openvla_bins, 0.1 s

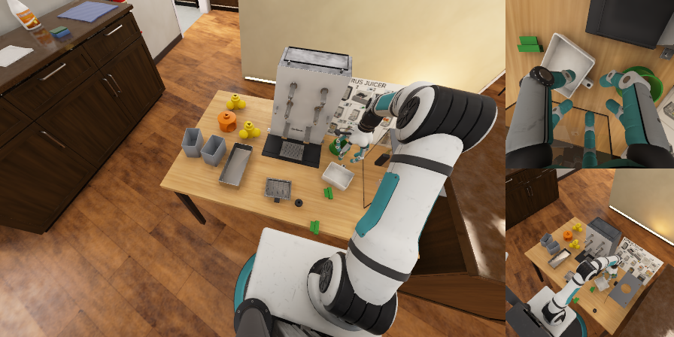R 441 -69 877, -6 62 78, 84 -40 38, 67, tips 0 -48 147, 36 -12 147, 22 30 147, -23 32 147, -37 -12 147. Base. Head 16 58. Camera 816, 0 -53 -85

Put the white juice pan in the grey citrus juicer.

129 129 129 125 139 144 92 128 131 128 128 128 128 128 128 128 129 127 128 129 128 128 128 128 128 128 128
